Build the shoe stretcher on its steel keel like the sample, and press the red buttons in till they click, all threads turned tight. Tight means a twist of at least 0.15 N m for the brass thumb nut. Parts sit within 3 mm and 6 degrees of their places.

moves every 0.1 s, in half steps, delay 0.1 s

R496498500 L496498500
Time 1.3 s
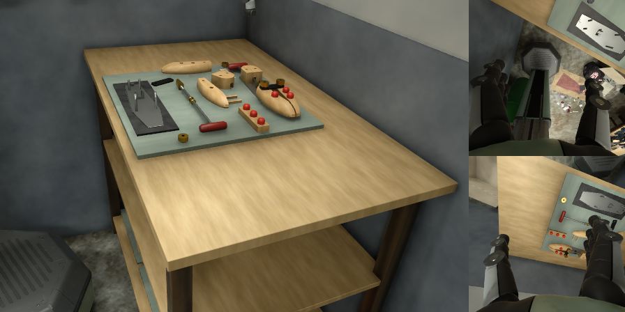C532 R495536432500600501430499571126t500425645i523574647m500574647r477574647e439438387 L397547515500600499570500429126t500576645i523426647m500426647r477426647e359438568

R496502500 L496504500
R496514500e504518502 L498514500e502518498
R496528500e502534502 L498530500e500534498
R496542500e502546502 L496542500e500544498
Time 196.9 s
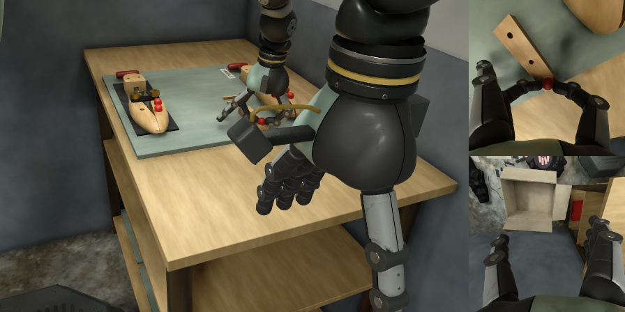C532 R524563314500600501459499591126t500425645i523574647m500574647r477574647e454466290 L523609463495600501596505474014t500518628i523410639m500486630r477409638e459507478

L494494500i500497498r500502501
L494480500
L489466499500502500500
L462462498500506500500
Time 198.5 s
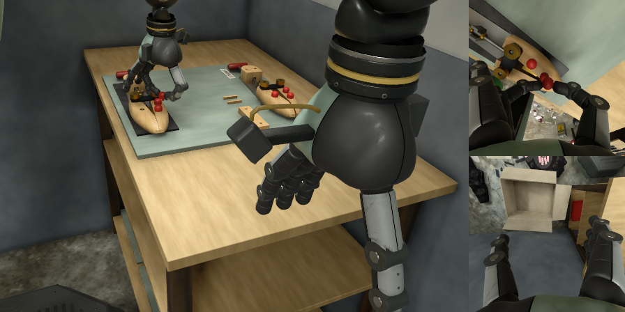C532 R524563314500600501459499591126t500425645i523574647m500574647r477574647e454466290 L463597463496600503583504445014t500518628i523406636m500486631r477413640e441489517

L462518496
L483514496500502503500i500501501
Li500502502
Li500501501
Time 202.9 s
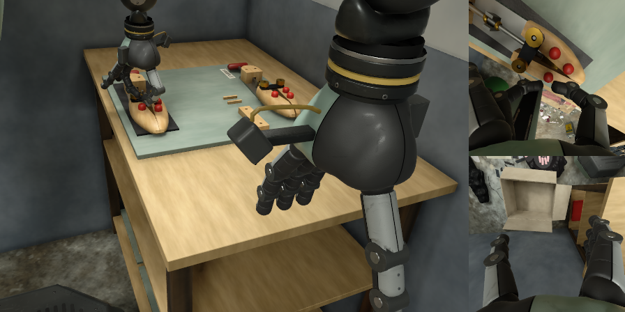C532 R524563314500600501459499591126t500425645i523574647m500574647r477574647e454466290 L454599464495600503581505441010t500516629i523397629m500488630r477402633e439491519

L499514493t500496500m500505500
L499518493t500496500m500505500
L499518496t500496500m500504500
L499518498t500496500m500503500
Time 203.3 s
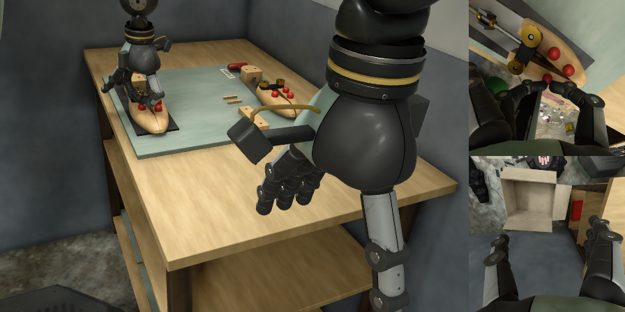C532 R524563314500600501459499591126t500425645i523574647m500574647r477574647e454466290 L454602463495600503581506441001t500512629i523397629m500494630r477402633e440493519

L497522497t500496500
L496524498500500500500
L496522501500500500500
hold
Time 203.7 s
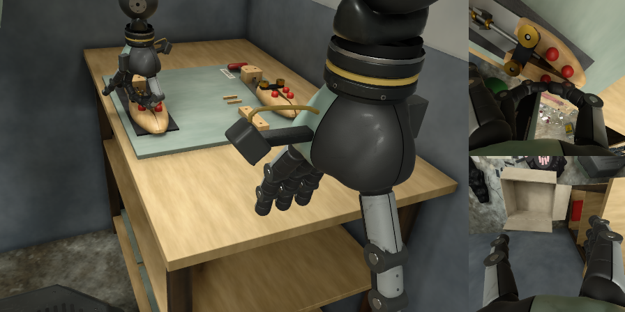C532 R524563314500600501459499591126t500425645i523574647m500574647r477574647e455466290 L454603463497600503580505441000t500509627i523397629m500494628r477402633e441494519

hold
L496504501m500499503
L500488500m500498503
L523484499t500496501e492484506
L544484494t500498499i500501501m500505498r500496496
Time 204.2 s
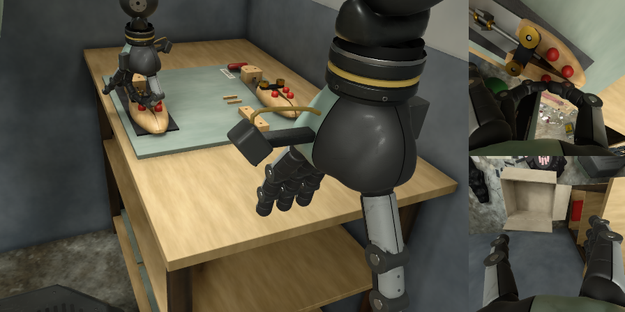C532 R524563314500600501459499591126t500425645i523574647m500574647r477574647e455467290 L455602463496600503580505441000t500509629i523397629m500493630r477402633e440494519

L542498491t500494495i500505504m500513492r500498499
L529512491t500490492i500506505m500519487r500502501
L512518495t500489492i500506505m500519487r500505504
L503518497t500490493i500506505m500518488r500506505
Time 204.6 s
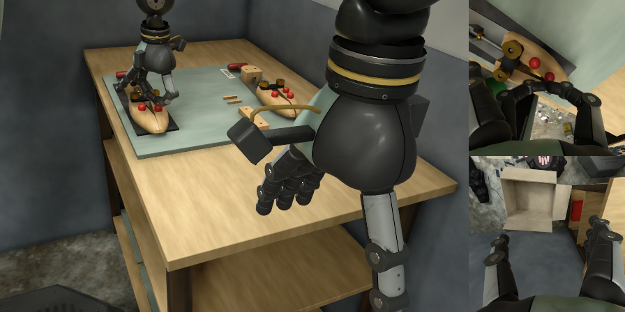C532 R524563314500600501459499591126t500425645i523574647m500574647r477574647e454466290 L463601462496600503580505441000t500507628i523401632m500495629r477402633e442492516

L499518498i500506505r500507505
L497522497i500507505
L497520497i500506504r500504502
L497520497r500504503
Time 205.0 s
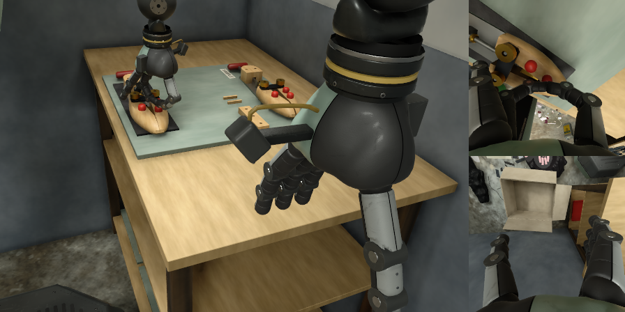C532 R524563314500600501459500591126t500425645i523574647m500574647r477574647e455466290 L464603462497600503581504441000t500507626i523408638m500495628r477410639e443494516

Li500504502r500506503
Li500504502m500518491r500504502
L497516497i500504502r500501501
L497502497i500505503r500503501
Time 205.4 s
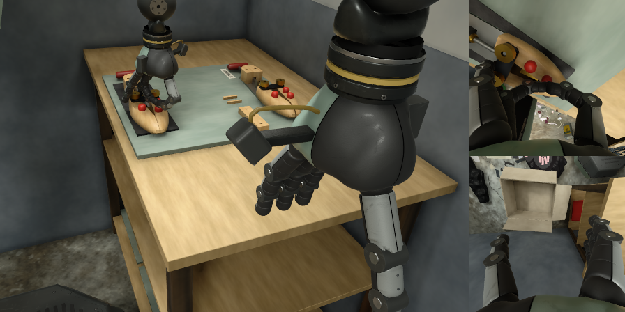C532 R524563314500600501459499591126t500425645i523574647m500574647r477574647e455466290 L464603462497600503581504441000t500507626i523414641m500495627r477416643e443494516

L497488503r500502501
L493482522i500504502r500500499
L488484539m500517489r500502501
L487498537m500517488
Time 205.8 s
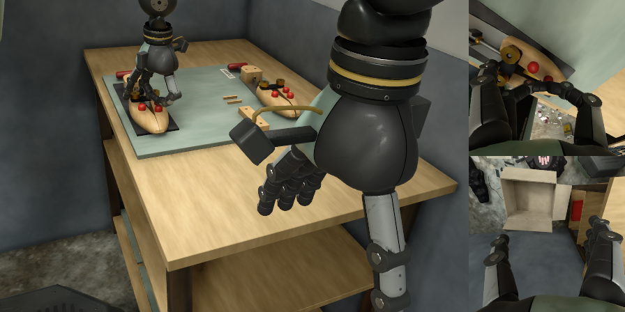C532 R525563314500600501459499591126t500425645i523574647m500574647r477574647e455466290 L463601465496600503580505441000t500507627i523419644m500496629r477417643e441492518

L492512525i500501500r500504502
L498518510i500502500r500502501
L499518498i500502501
L499518496r500501500
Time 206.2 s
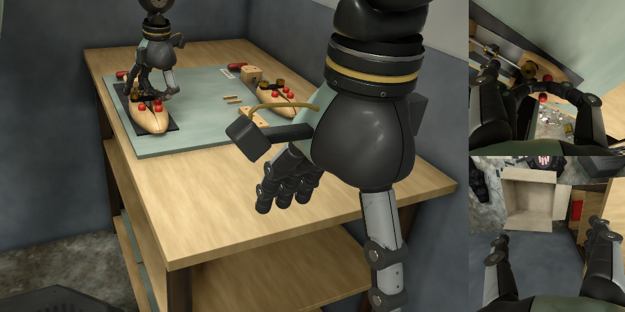C532 R524563314500600501459500591126t500425645i523574647m500574647r477574647e454466290 L462602471496600503581504441000t500508628i523421645m500496629r477420645e437493523

L499522496m500517489
L497522497i500501500r500501500
Lr500501500
hold
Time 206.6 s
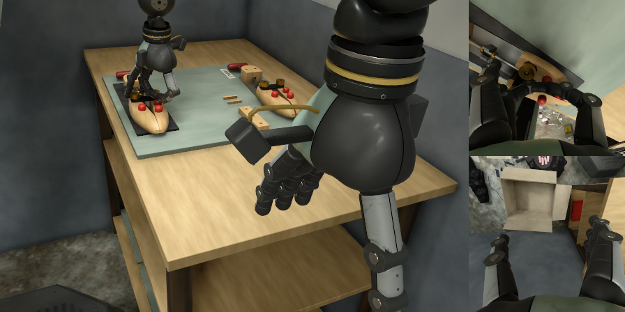C532 R524563314500600501459499591126t500425645i523574647m500574647r477574647e455466290 L462603471497600503580504441000t500507626i523422645m500495627r477422645e437493523

hold
L497484500t500491496m500517491
L501454507t500498499i500493497m500508496r500494497e479466512
L514442535t500513502i500486492m500489501r500483491
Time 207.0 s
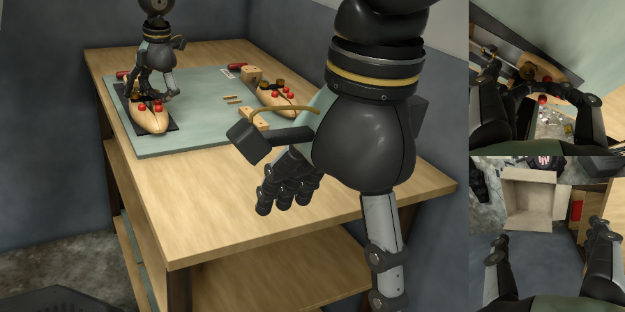C532 R524563314500600501459499591126t500425645i523574647m500574647r477574647e455467290 L462602472496600503580505441000t500507627i523423645m500496628r477422645e436493523

L524444569t500523502i500482489m500475502r500480488
L530452588499500498500t500523503i500484490m500475502r500485490
L533454595i500490493r500490492
L536454598499500498500i500493494
